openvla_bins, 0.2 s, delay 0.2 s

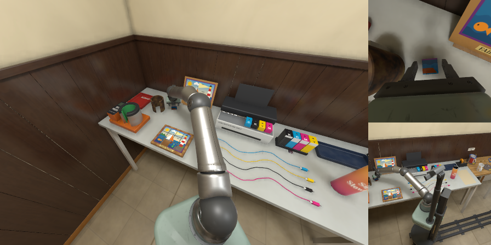R -86 -153 1046, -3 25 97, 100 -4 4, 63. Base. Head -21 45. Camera 679, 0 -71 -71

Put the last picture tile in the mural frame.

128 132 132 128 128 128 146 128 128 128 128 128
